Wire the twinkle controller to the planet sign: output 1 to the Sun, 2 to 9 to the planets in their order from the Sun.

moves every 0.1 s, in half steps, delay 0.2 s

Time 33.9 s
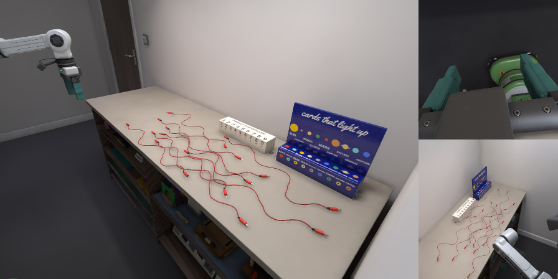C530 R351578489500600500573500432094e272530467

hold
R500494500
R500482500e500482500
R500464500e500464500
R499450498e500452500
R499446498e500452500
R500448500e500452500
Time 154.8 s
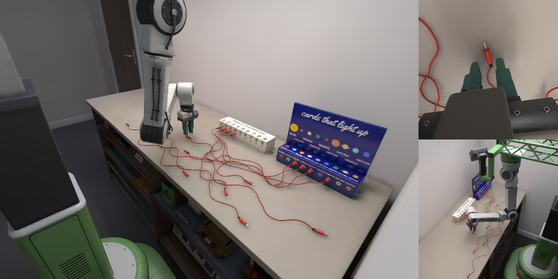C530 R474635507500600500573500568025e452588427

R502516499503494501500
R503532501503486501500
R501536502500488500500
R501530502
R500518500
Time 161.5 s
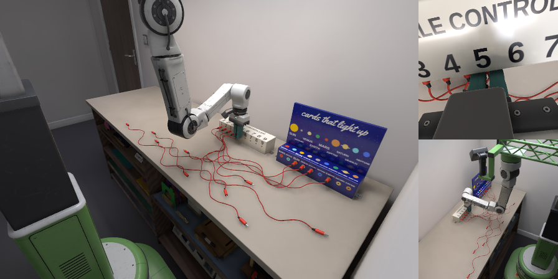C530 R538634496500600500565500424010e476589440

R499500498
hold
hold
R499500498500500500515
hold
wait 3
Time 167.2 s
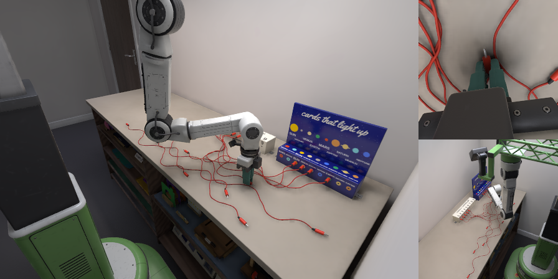C530 R540642418504600497436500423010e455589435

R503454503500482500500
R507454506500468500500
R513456510500462500500
R519460514500462500500
R525468520500462500500
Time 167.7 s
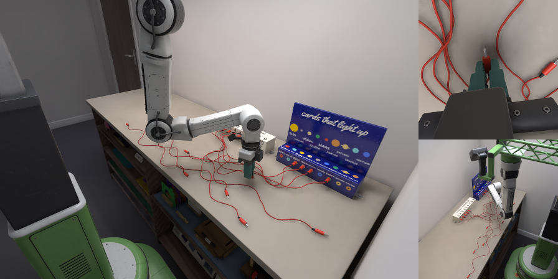C530 R540633419505600497446500416010e456589434

R531476524500460500500
R535486527500460500500
R537492528500462500500
R535496529500462500500
R535498529500462500500
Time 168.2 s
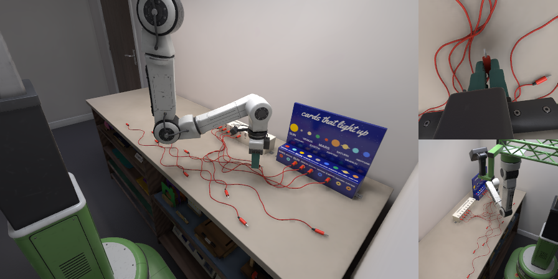C530 R548626425506600499483500402010e465590433

R536500531500462500500
R536498531500462500500
R536500531500462500500
R538500530502462499500
R537504528502460499500
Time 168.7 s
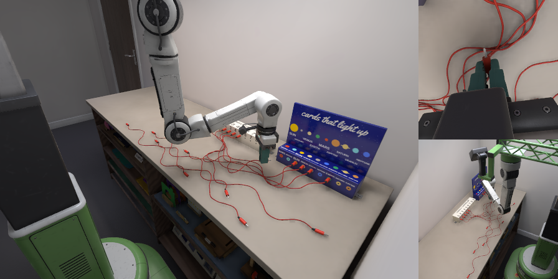C530 R557626432505600500514500401010e473589433

R535506529500460500500
R533510530500462500500
R533514528500462500500
R532520526501466497500
R532524526501470497500
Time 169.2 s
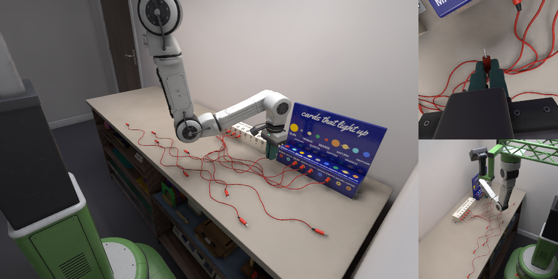C530 R567627439504600503548500412010e482588433

R526526522500482500500
R520522518
R510512509
hold
hold
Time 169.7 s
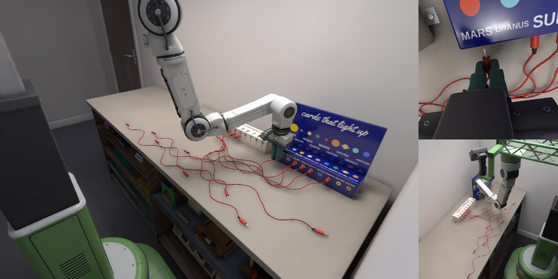C530 R574633445504600504565500424010e489587434

R500500500
hold
R501498504
R507498506
R511500511
R513500512501498497500
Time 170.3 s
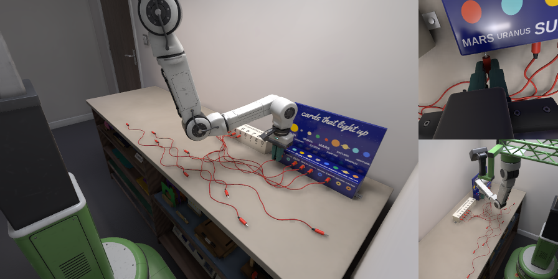C530 R575634446504600504565500424010e489587434

R517498515503498497500
R523496521504500494500
R526494522504500494500
R526492522506500493500
R525492520
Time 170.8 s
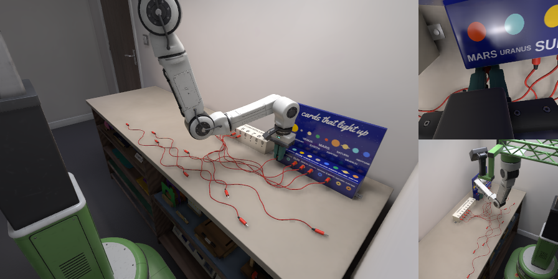C530 R578634449504600504565500424010e493586435

R525492520506500489500
hold
hold
R512496508504500494500
R500500500499500498500
R497500499
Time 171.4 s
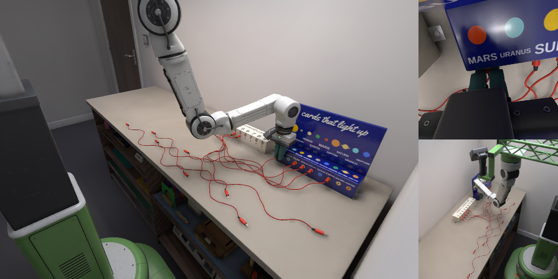C530 R578634449503600504565501424010e493586435

R497500499
hold
hold
R497500499500500500515
hold
R497500499
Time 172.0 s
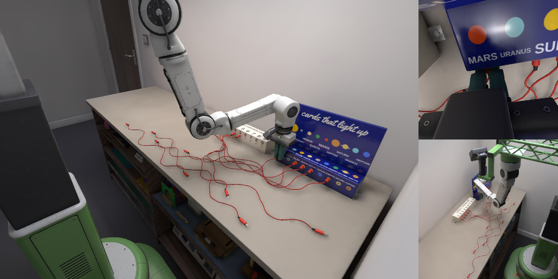C530 R578634449505600504565500424010e492586435

hold
hold
hold
hold
hold
hold
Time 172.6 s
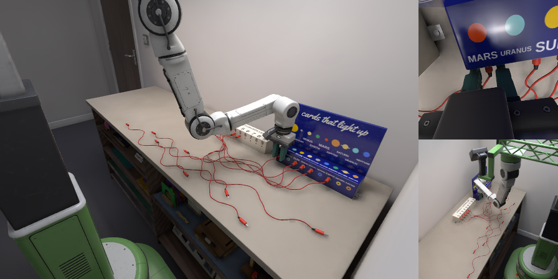C530 R578634449504600504565500424025e492586435

R490486491
R474472483500496500500
R449464482499486503500
R428464488499476503500
R416474501498468501500
R412488512498464501500
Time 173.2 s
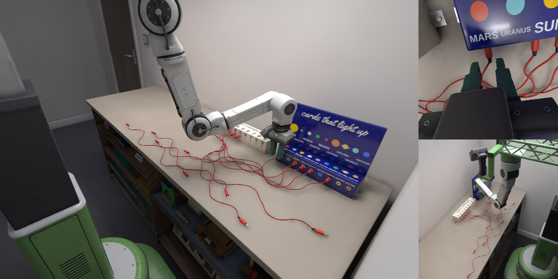C530 R570628446503600504570500429025e485588434

R409498521499462503500
R410500523499462503500
R411500525498462501500e421502502
R411500525498462501500
R411500525498462501500
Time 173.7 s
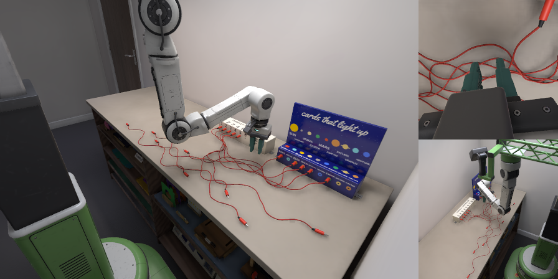C530 R550626450502600504588500452025e468590434

R411500525499462503500
R411500525499462503500
R410500523498464501500
R410500523500464500500
R411500525500462500500
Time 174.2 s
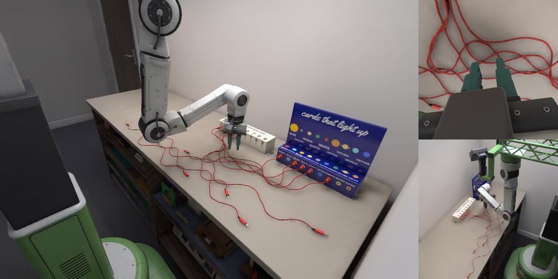C530 R524626457500600502599500489025e444587431

R413500524498462501500
R413500524498462501500
R411500525498462501500e444470462
R410500523498462501500e448470461
R410502523500464500500
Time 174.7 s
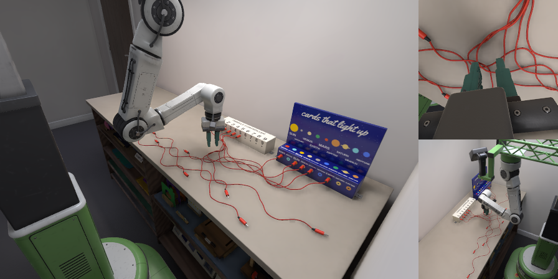C530 R501626464500600501597500523025e427580422

R415506524500464500500
R422520521499464498500
R434534518497466499500
R459540510498474501500
R483536505500482500500
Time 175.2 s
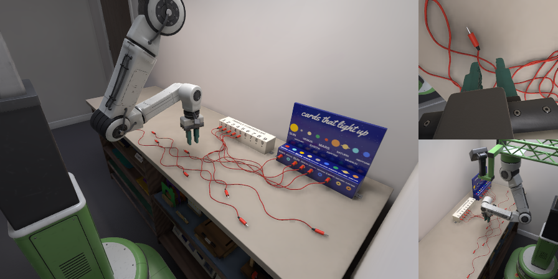C530 R480628470500600500586500551025e420575412

R496522500500490500500
hold
R502500499
hold
hold
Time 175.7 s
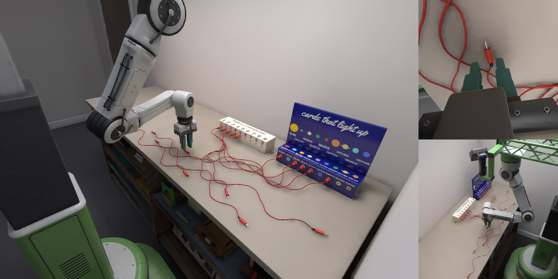C530 R475635471500600499578500563025e420574408

R501516502502494499500
R502532506502488499500
R501538504500490500500
R501530502
R500518500
R500506500
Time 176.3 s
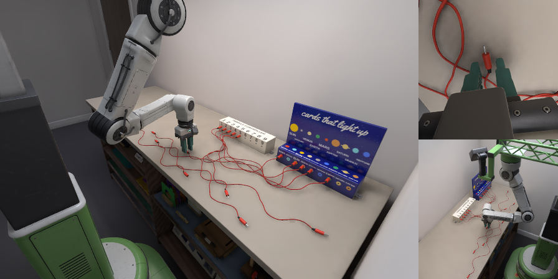C530 R475640472500600500574500567025e422575407

hold
R500498500500500500475
hold
R500500500
hold
hold
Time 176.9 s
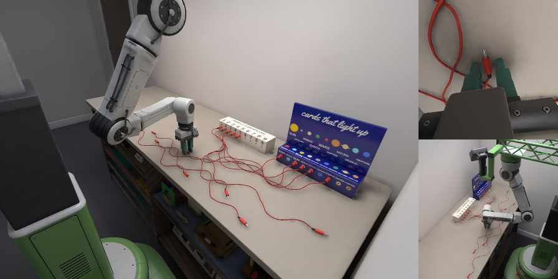C530 R475642472500600500574500568017e423575407

hold
hold
hold
R500480500e491496504
R500462500500504500500
R504450500501518502500
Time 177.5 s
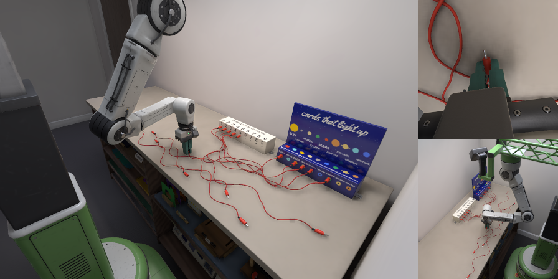C530 R475641472500600500574500568010e422575407

R510446503501530502500
R523448504500536500500
R533458506500536500500
R544470508500538500500
R551480510500538500500
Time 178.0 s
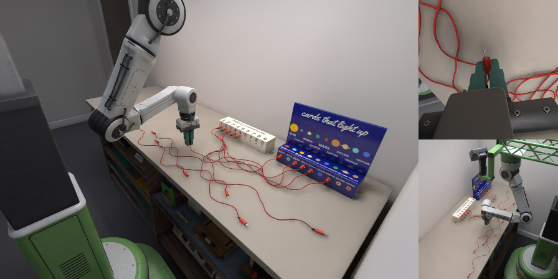C530 R478629472500600500587500550010e420574411

R556490510500536500500
R556498512500536500500
R556500512500536500500e530520548
R556500510500538500500
R556500510500538500500
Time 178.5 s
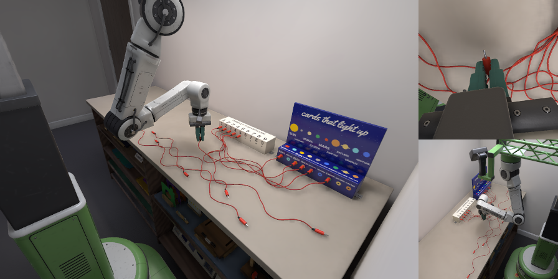C530 R494626475500600500599500515010e428581425

R556498510502536499500
R556498510502536499500
R556500512500536500500
R558500511500538500500
R556498510500538500500
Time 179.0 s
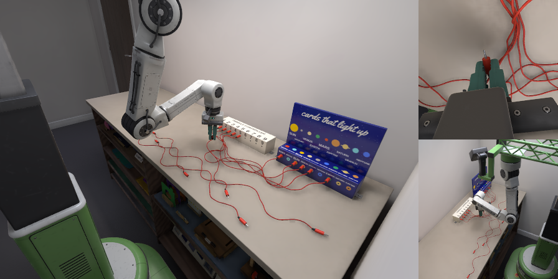C530 R508626478500600500598500481010e439585434

R556498510500536500500
R556500512502536499500
R556504512502536499500
R555506513500536500500
R553510513500538500500
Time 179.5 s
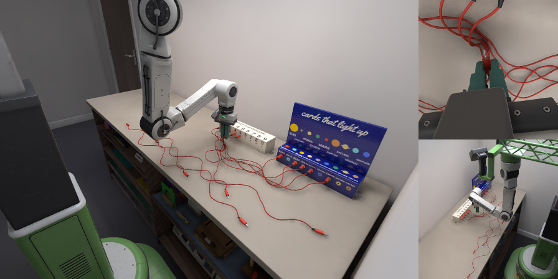C530 R523626480500600501586500450010e454589438

R553516513500538500500
R549522515502532499500
R545526516502526499500
R535526516
R524520512499504498500
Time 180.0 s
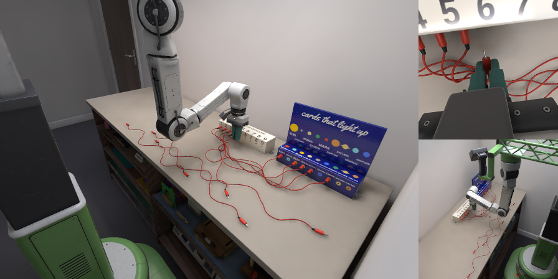C530 R537631484500600501567500426010e468589438

R511512506
hold
hold
hold
hold
R506498504
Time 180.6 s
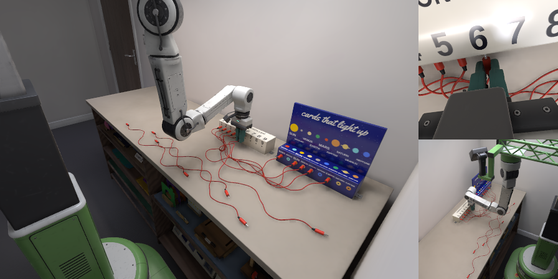C530 R540634486501600500566500425010e471589438

R510498509
R513498512502500499500
R514498514
R520498518505500496500
R526494522506500493500
R523494521506500493500
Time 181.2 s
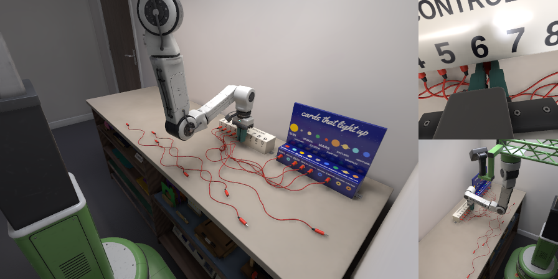C530 R542634487500600500566500424010e475589438

R523492521506500493500
R523492519
R523492519
R523492519509500490500
hold
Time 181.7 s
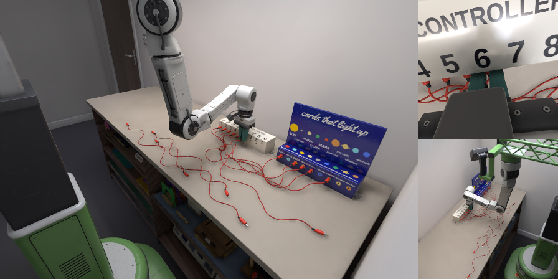C530 R544634489500600500565500424010e478589438

hold
R512496508505498496500
R502500499502498499500
R499500498500500500500
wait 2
R499500498500500500515
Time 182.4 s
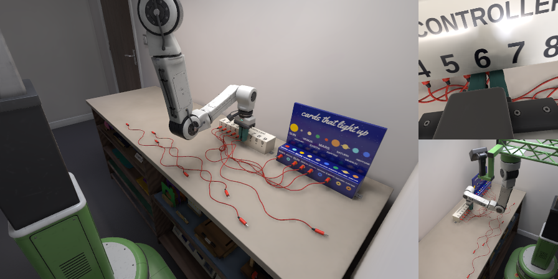C530 R544634489500600500565500424010e478589438

hold
hold
hold
hold
hold
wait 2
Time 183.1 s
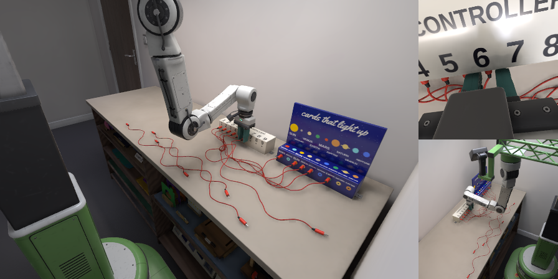C530 R544634489500600500565500424025e478589438

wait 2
R491490495
R484480487
R477470479
R472466474
R476470477
R483478483
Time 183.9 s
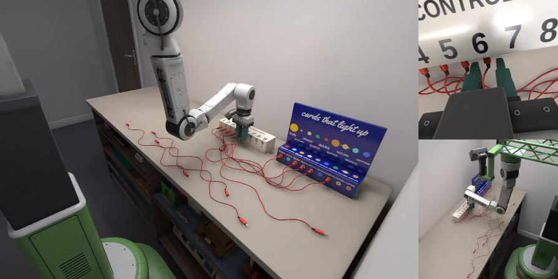C530 R540630486500600500565500424025e472589438

R491488493
hold
R500498500
hold
hold
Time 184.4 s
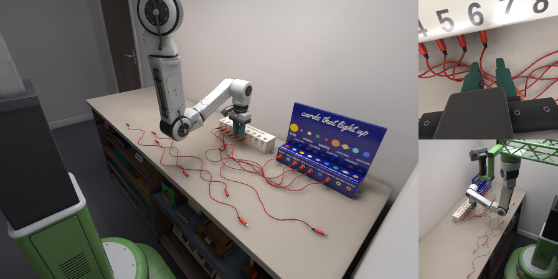C530 R537626483500600500565500424025e469589438

R500500500 B500496500
B500485500
B500472500
B500462499
B500460499
B501467500
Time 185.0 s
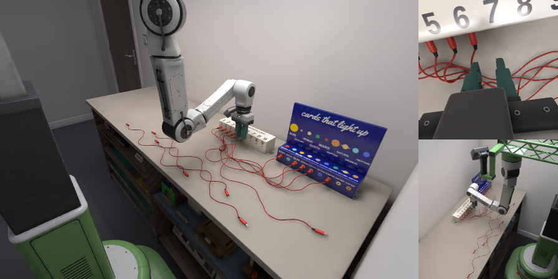C530 R542626476500600500565500424025e476589429

B501480500
hold
hold
hold
hold
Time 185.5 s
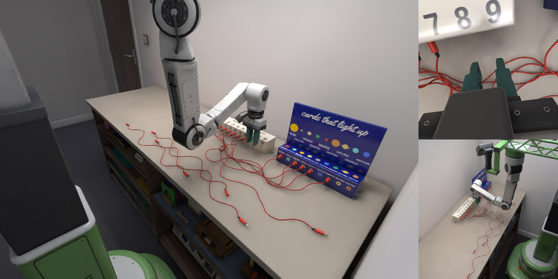C530 R551626467500600500565500424025e483589422

R507500480500508500500
R514500455500516500500
R524498426500524500500
R529498406500530500500
R535500393500536500500
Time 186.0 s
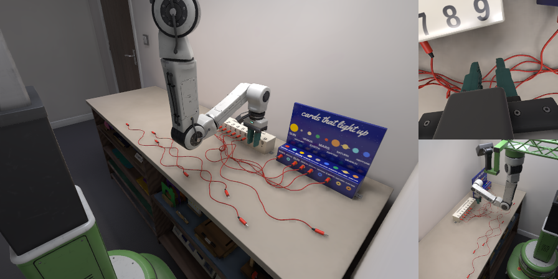C530 R552626463500600500561500421025e482589422

R536500391500536500500
R535500389500536500500
R533500390498536501500
R536500391498538501500
R536498391500538500500
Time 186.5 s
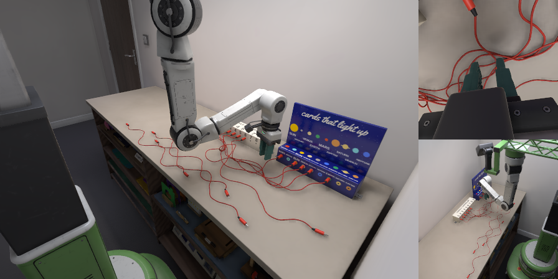C530 R560626436500600501534501406025e481590421

R536498391499536498500
R536500391497536499500
R536500391498536501500
R536498391500536500500
R536498391500536500500
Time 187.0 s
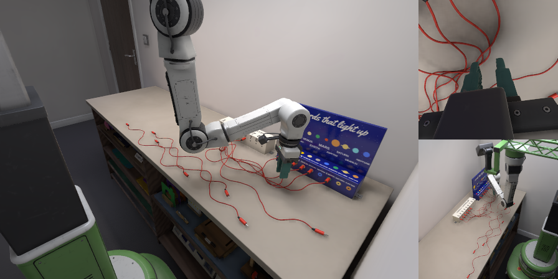C530 R569626407500600500501500400025e489589417

R536500391499536498500
R536500391499536498500
R535502393500536500500e550484452
R533516405500534500500
R524532421498530501500
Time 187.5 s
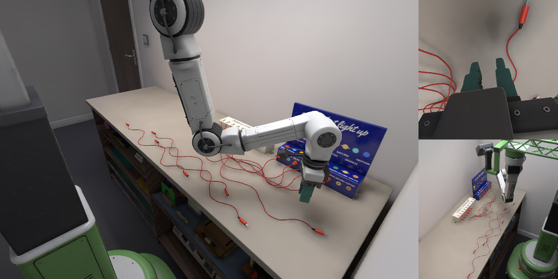C530 R579626378500600500469500405025e502587408

R514540455497522499500
R508538482499516498500
R502524499499508498500
R501508502
R498502501500500500500
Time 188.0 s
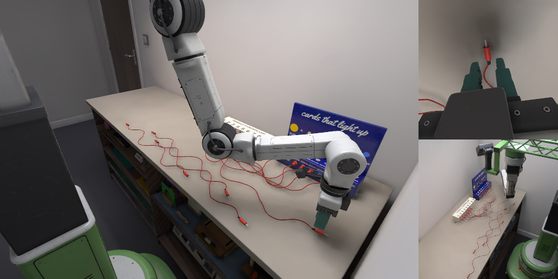C530 R584634361500600500446500416025e510584400

R500500500
hold
R501508502497500497500
R500524500495502493500
R500534500495504493500
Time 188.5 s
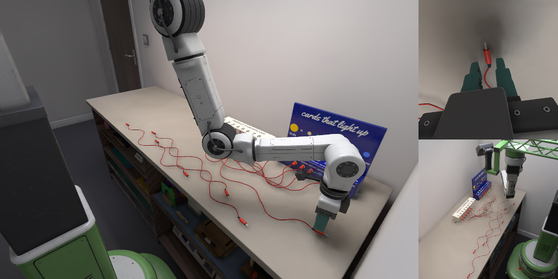C530 R584635361500600500445500416025e510584400

R500534500
R500524500499500496500
hold
R500502500500500500500
hold
